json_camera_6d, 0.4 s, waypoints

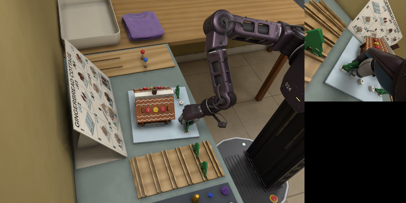R 139 91 1024, -13 52 84, -99 -5 -12, 2, tips 12 32 105, 20 46 106, 6 47 105, -9 36 47, -18 35 42. Base. Camera 1750, 5 -62 -79
{"arm": {"position": [0.139, 0.091, 1.024], "rotation": [0.019, 0.852, -0.524, -0.991, -0.053, -0.122], "gripper": 0.002, "thumb": [0.012, 0.032, 0.105], "index": [0.020, 0.046, 0.106], "middle": [0.006, 0.047, 0.105], "ring": [-0.009, 0.036, 0.047], "little": [-0.018, 0.035, 0.042]}, "base": [0.000, 0.000, 0.000]}

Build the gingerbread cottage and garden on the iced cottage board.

{"arm": {"position": [0.138, 0.091, 1.030], "rotation": [0.026, 0.791, -0.611, -0.993, -0.049, -0.106], "gripper": 0.000, "thumb": [0.016, 0.050, 0.098], "index": [0.018, 0.036, 0.102], "middle": [0.005, 0.040, 0.102], "ring": [-0.009, 0.036, 0.047], "little": [-0.018, 0.034, 0.043]}, "base": [0.000, 0.000, 0.000]}
